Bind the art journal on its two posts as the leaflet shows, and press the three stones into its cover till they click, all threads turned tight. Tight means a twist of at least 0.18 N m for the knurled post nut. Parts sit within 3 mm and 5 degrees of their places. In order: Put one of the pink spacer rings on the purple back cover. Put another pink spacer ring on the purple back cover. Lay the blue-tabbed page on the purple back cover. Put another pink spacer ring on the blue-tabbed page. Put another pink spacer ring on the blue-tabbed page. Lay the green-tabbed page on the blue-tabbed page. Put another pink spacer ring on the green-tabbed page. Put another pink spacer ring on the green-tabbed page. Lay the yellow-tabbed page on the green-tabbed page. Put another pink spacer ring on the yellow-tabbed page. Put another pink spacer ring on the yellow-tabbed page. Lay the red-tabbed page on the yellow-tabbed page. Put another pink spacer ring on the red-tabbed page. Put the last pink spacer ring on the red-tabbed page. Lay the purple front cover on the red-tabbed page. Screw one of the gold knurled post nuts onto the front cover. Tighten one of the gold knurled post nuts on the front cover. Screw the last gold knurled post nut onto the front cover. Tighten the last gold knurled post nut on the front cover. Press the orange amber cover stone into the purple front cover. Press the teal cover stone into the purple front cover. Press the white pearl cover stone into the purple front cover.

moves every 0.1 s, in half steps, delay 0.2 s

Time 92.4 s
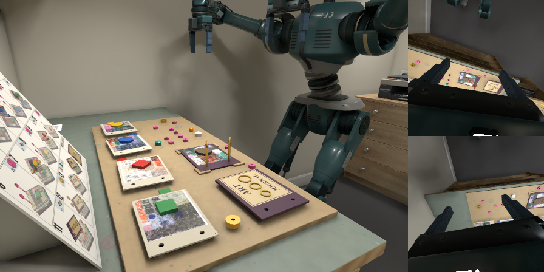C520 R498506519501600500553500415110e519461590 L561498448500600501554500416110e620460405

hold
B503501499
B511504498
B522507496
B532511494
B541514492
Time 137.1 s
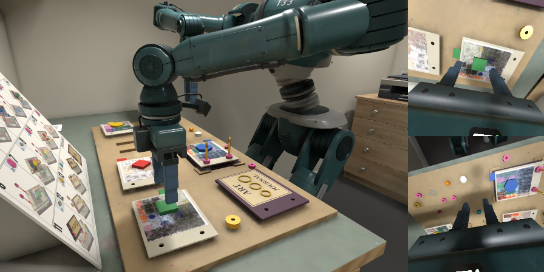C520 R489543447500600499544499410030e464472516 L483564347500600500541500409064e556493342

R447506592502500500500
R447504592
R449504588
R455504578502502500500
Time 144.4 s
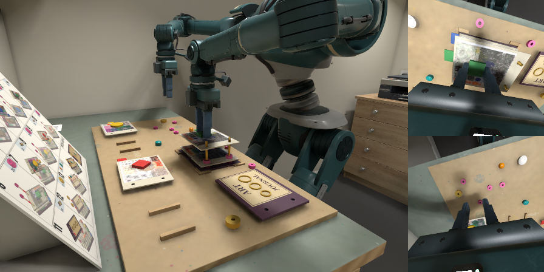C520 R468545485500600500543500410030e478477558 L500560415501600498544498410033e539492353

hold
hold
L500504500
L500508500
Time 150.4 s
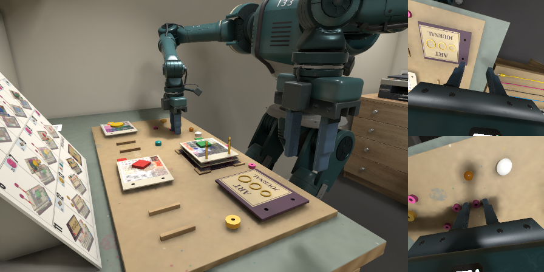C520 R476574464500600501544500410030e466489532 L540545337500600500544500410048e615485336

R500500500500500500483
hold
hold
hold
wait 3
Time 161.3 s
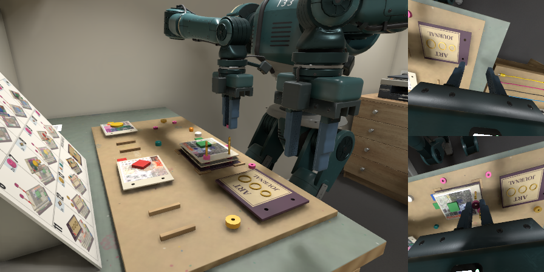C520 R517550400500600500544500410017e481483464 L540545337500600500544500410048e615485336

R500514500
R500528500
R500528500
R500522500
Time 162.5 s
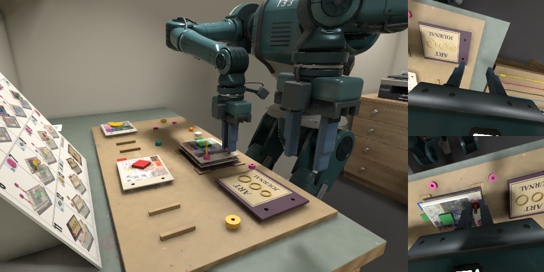C520 R517566400500600500544501410017e482491463 L540545337500600500544500410048e615485336

hold
R500502500500500500513
hold
hold
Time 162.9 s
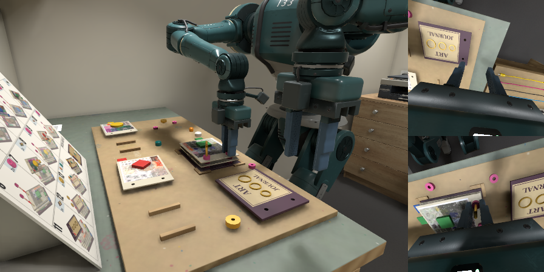C520 R517568400500600500544500410018e482493463 L540545337500600500544500410048e615485336

hold
R500496498
R500480498
R500460500
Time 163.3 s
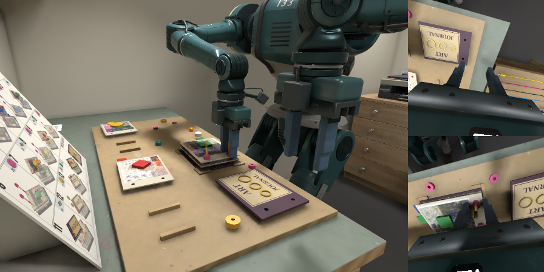C520 R517568400500600500544500410030e482493463 L540545337500600500544500410048e615485336

R497438504
R493420507500502500534
R477418519
R457428536
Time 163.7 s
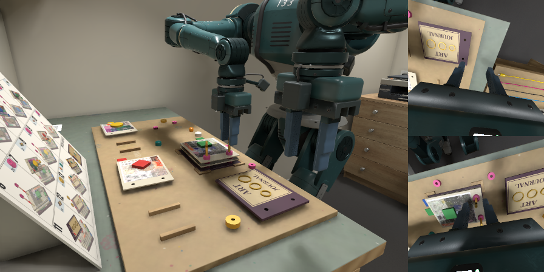C520 R516558401500600500544500410030e481489464 L540545337500600500544500410048e615485336

R434458551500498500500
R423488562
R420508566
R418516565
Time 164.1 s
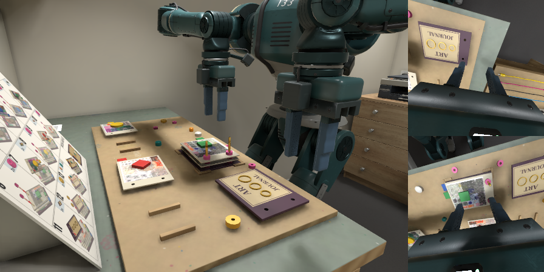C520 R505545409500600499544500410062e474481474 L540545337500600500544500410048e615485336

R420518566
R420518566502498500500
R418518565
R418520565
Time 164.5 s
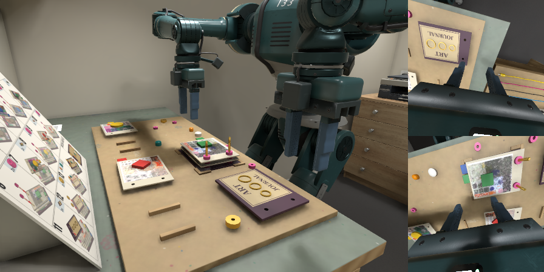C520 R488548424500600500544500410064e466482492 L540545337500600500544500410048e615485336

R418520567
R420518568e497502568
R420516564500498500500e502500561
R420518564
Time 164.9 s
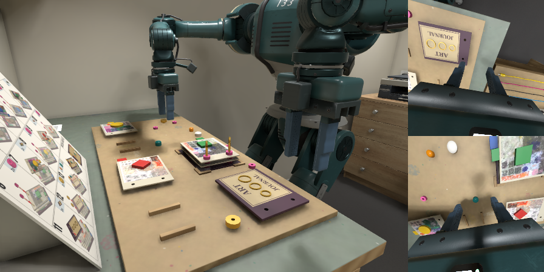C520 R470553438500600500545500411064e464484509 L540545337500600500544500410048e615485336

R418518567
R418518565
R420518566
R420518566
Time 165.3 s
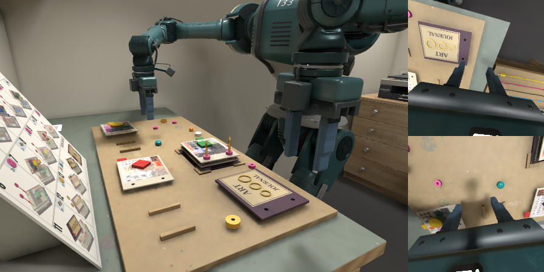C520 R452556452500600500546500411064e464485523 L540545337500600500544500410048e615485336

R420518566
R420518564500498500500
R422518564
R425516562
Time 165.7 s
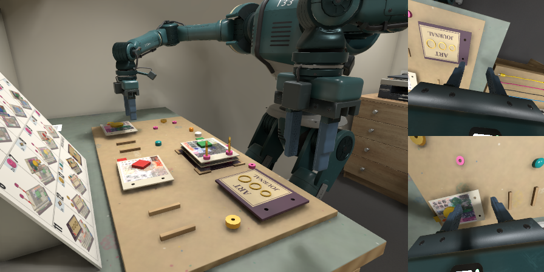C520 R435560467500600500546500411064e466487531 L540545337500600500544500410048e615485336

R439512550
R459510535
R479506517
hold
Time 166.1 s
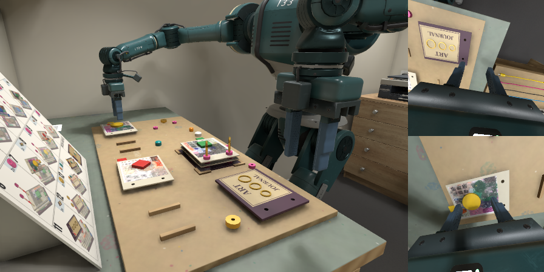C520 R420564479500600500547500412064e466489534 L540545337500600500544500410048e615485336

hold
hold
hold
R498516500
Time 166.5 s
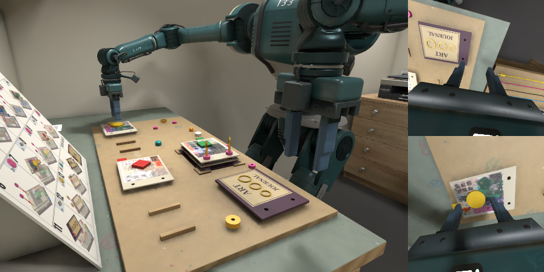C520 R418564480500600500547500412064e466490534 L540545337500600500544500410048e615485336

R498530500e497504490
R498536500e497508490
R498530500
R500520500
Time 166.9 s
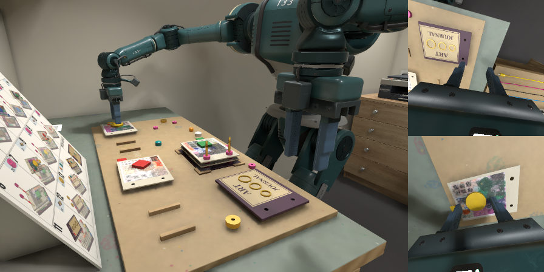C520 R418568480500600500547500412064e466490533 L540545337500600500544500410048e615484336

R500506500
hold
R500500500500500500460
R500500500500500500460
R500500500500500500460
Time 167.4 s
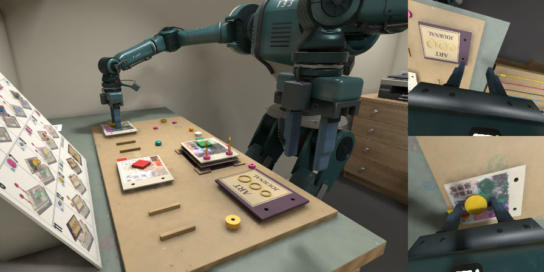C520 R418572480500600500547500412064e466492532 L540545337500600500544500410048e615485336

R500500500500500500465
hold
hold
R500496500
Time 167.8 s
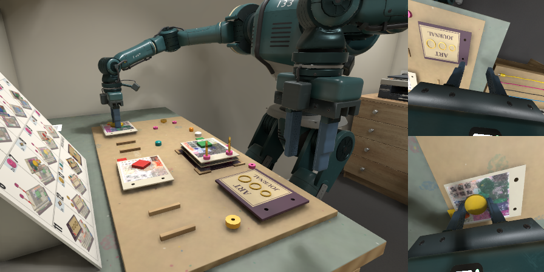C520 R418572480500600500547500412047e466492532 L540545337500600500544500410048e615485336

R500480500
R505462497
R527460480
R554466461500502500500
R574476446
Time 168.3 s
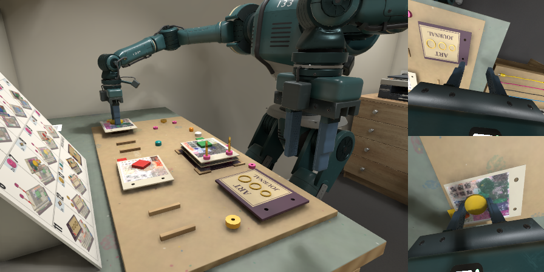C520 R418568480500600500547500412047e466490533 L540545337500600500544500410048e615485336

R584482437
R586488435
R588488436500502498500
R587488437
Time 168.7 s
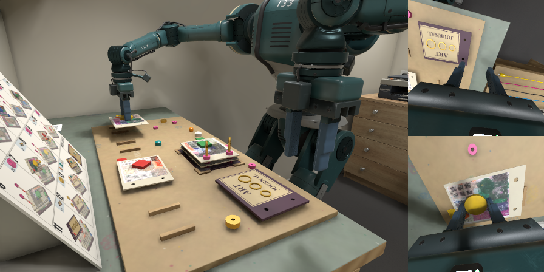C520 R433562469500600500546500411047e466487533 L540545337500600500544500410048e615485336

R588488436
R588488436500500500500e492492454
R588488436500502500500e492488442
R588488436
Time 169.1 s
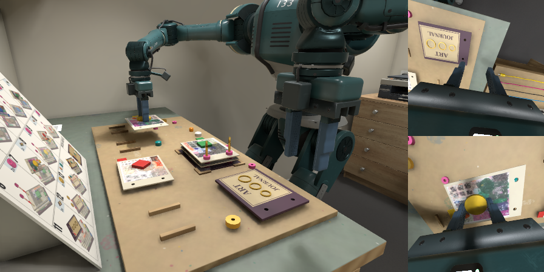C520 R452559455500600500545500411047e465487526 L540545337500600500544500410048e615485336

R588490436
R586488437
R587488437500502500500
R587488437
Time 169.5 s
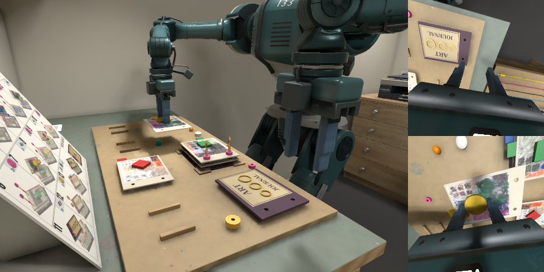C520 R471557441500600500544500410047e463485513 L540545337500600500544500410048e615485336

R583488439
R567490451
R549492464
R525496481
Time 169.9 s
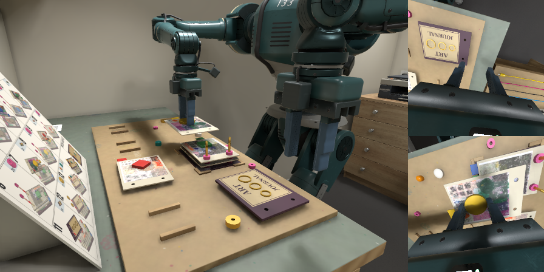C520 R490554427500600501543501410047e465485496 L540545337500600500544500410048e615485336

R507500495
hold
hold
R506500487500502500500
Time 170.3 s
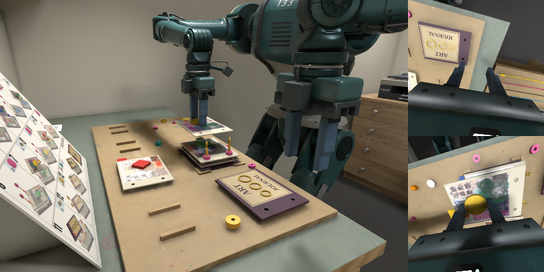C520 R497553423500600501543501410047e467485489 L540545337500600500544500410048e615485336

R514502472
R519502466
R516502470
R508504483498500500500
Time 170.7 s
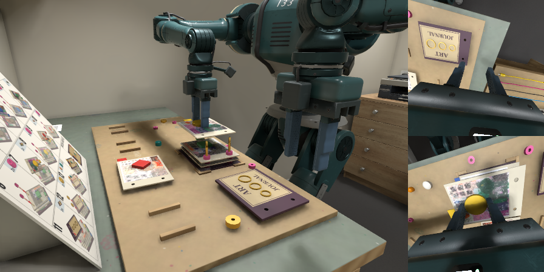C520 R499554419500600501543501410047e468485486 L540545337500600500544500410048e615485336

R503508494
R500508500
R500506500
R500506500
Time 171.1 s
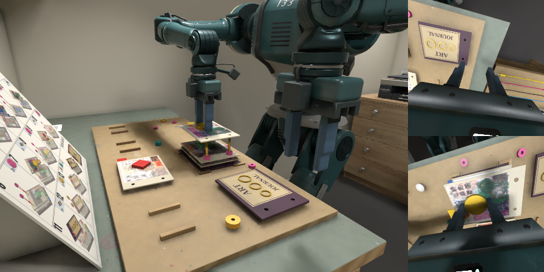C520 R501555416500600500543500410047e470486482 L540545337500600500544500410048e615485336

R500508500
R498514500
R500518500
R500518500
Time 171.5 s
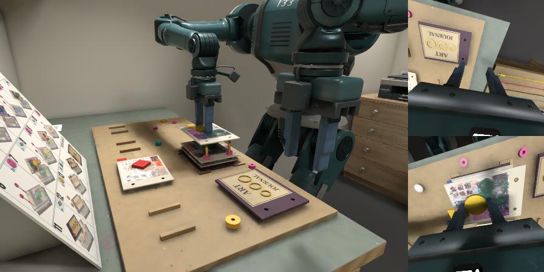C520 R501557416500600500543500410047e470487482 L540545337500600500544500410048e615485336

R500516500
R500510500
R500504500
hold
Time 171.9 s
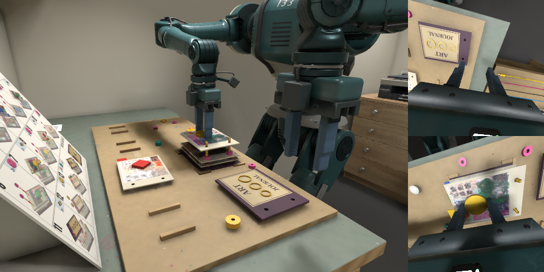C520 R501560416500600500543500410047e470489482 L540545337500600500544500410048e615485336

hold
R500510500
R500520500
R500522500
R500518500
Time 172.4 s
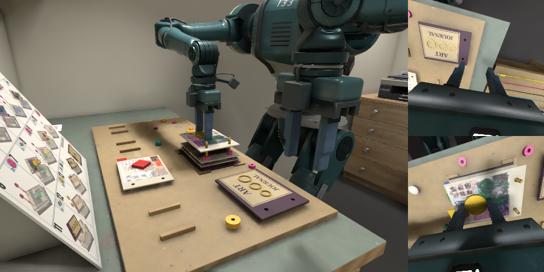C520 R500561416500600500543500410047e470490482 L540545337500600500544500410048e615485336

R500512500
hold
hold
R500500500500500500515
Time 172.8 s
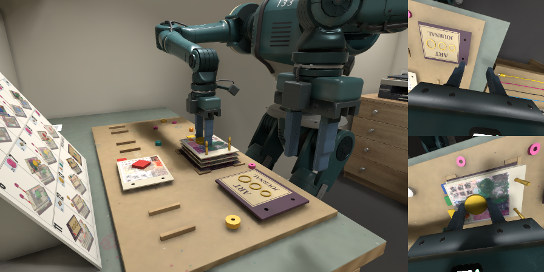C520 R501565416500600500543500410047e470492482 L540545337500600500544500410048e615485336

hold
hold
hold
R500498502
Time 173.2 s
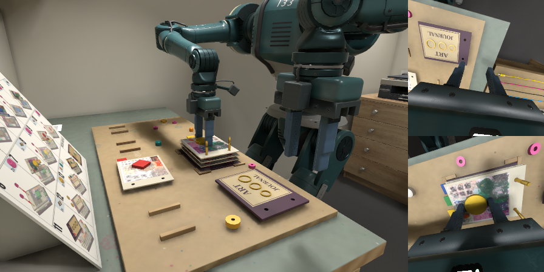C520 R501565416500600500543500410057e470492482 L540545337500600500544500410048e615485336

R500482502
R497462504
R483456522
R468464544500500500471
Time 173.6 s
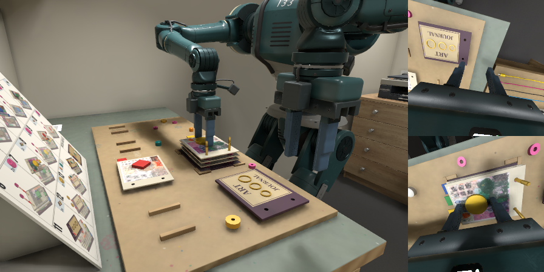C520 R501564416500600500543500410062e470491482 L540545337500600500544500410048e615485336

R453482564
R447502575
R442512581e482490588
R440516582502498500500 Le498498500
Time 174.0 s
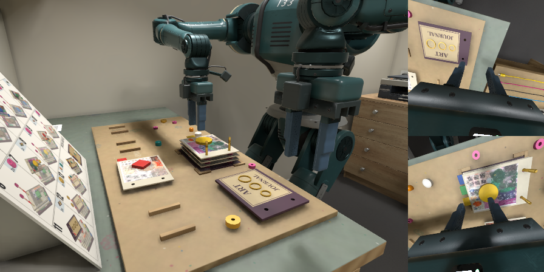C520 R494556425500600500543500410048e466487492 L540545337500600500544500410048e615485336

R440516582
R440518581
R442518583
R442516583
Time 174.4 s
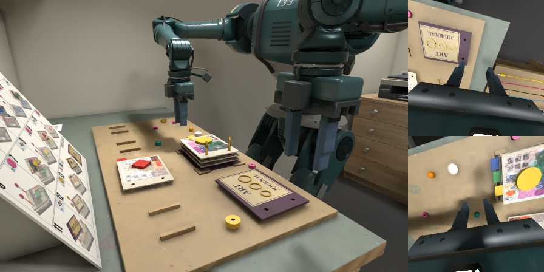C520 R481559442500600500543500410033e463485512 L540545337500600500544500410048e615484336

R442518583
R440518582
R442516581
R445514577
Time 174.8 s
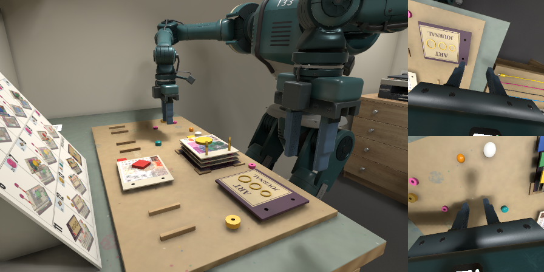C520 R469563460500600500543500410033e466486532 L540545337500600500544500410048e615485336

R455512560
R470508540
R485504522
hold
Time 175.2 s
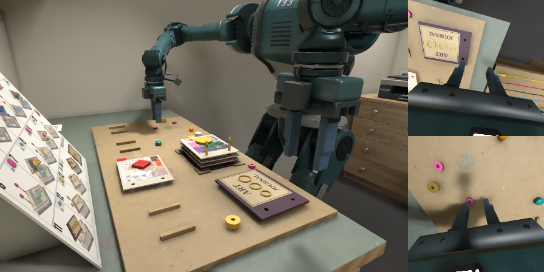C520 R457566476500600500543500410033e471487545 L540545337500600500544500410048e615485336

hold
hold
hold
R500516498
R500532498500498500500
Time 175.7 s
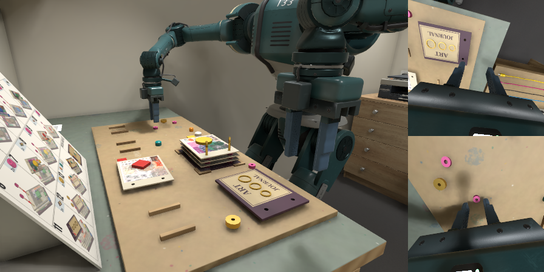C520 R455567479500600500543500410033e471487547 L540545337500600500544500410048e615485336

R502536498
R500530498
R500518500
hold
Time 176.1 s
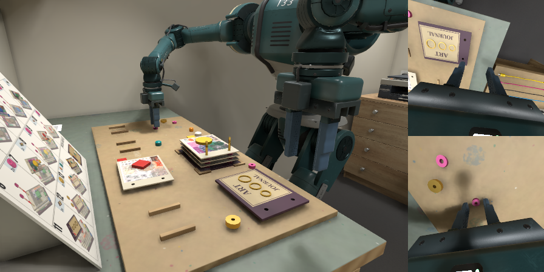C520 R455572479500600500544500410033e471489546 L540545337500600500544500410048e615485336

hold
R500500500500500500480
R500500500
hold
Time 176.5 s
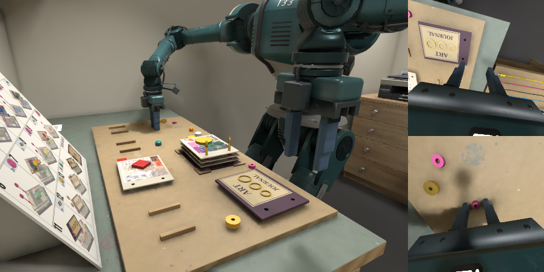C520 R455574479500600500544500410032e471490545 L540545337500600500544500410048e615485336

hold
R500496500
R500480500500500500494
R503464494
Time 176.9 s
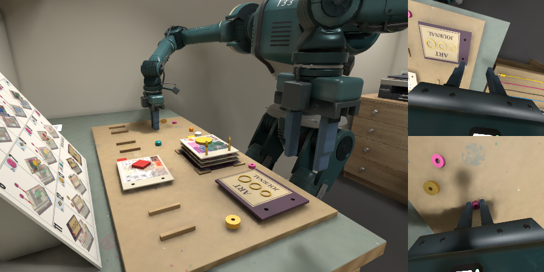C520 R455574479500600500544500410018e471490545 L540545337500600500544500410048e615485336

R516458470e491482481
R532462442e480482455
R544470419
R549478408
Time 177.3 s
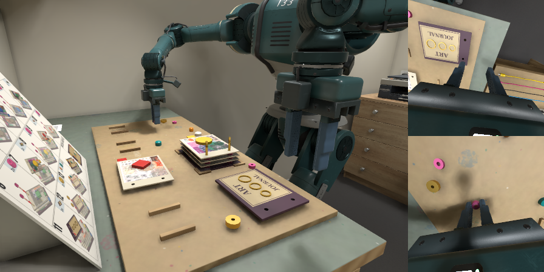C520 R458567474500600500544500410017e470488545 L540545337500600500544500410048e615485336

R552480404
R552480404
R551482406
R554482405e494492400
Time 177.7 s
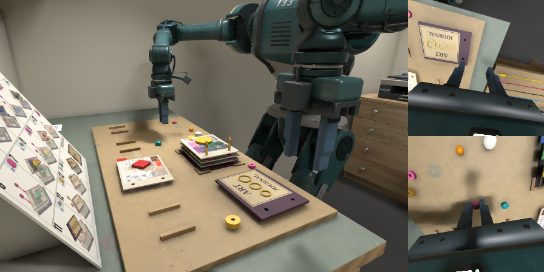C520 R469562454500600501544501410017e465486528 L540545337500600500544500410048e615485336

R554482405
R552480404
R554480405498500498500
R551480406
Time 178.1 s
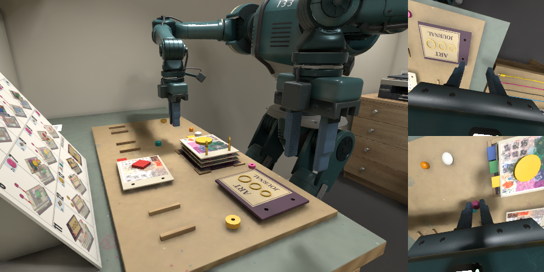C520 R480558433500600501544501410017e464485507 L540545337500600500544500410048e615485336

R551480406
R551480406
R553482406
R551482410
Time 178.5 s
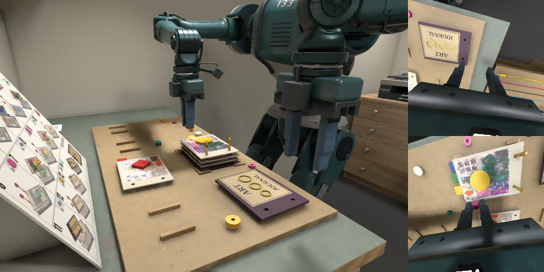C520 R491554413500600500544500410017e469485485 L540545337500600500544500410048e615485336

R540486427
R527490449
R514494474
hold
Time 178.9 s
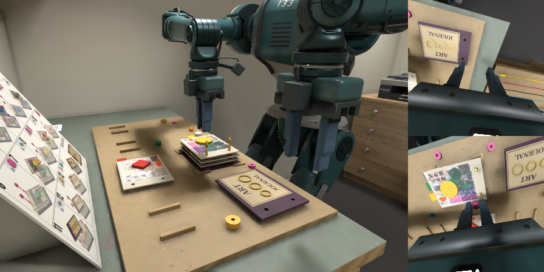C520 R501550395500600500544500410017e479485467 L540545337500600500544500410048e615485336

hold
hold
hold
R498514500
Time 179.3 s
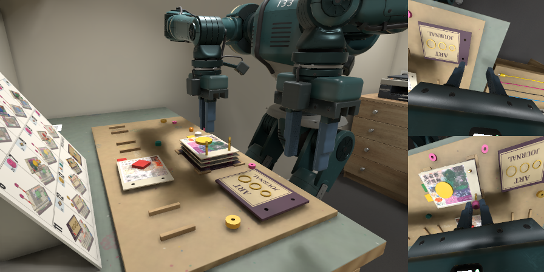C520 R502550393500600500544500410017e481485464 L540545337500600500544500410048e615485336

R498526500
R498528500
R498520500
R500516500
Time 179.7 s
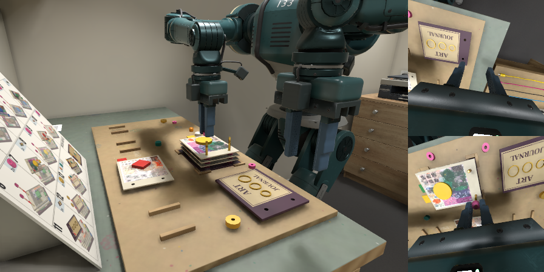C520 R502553393500600500544500410017e481486464 L540545337500600500544500410048e615485336

R500518500
R500526500
R500534500
R500538500
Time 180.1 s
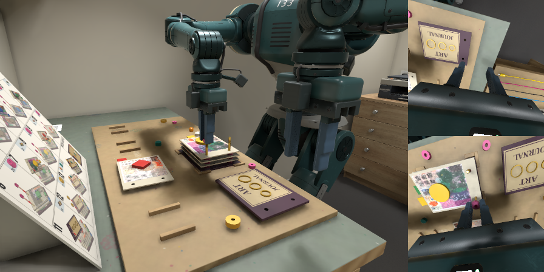C520 R502557393500600500544500410017e481489464 L540545337500600500544500410048e615485336

R500538500
R500524500
R500508500
hold
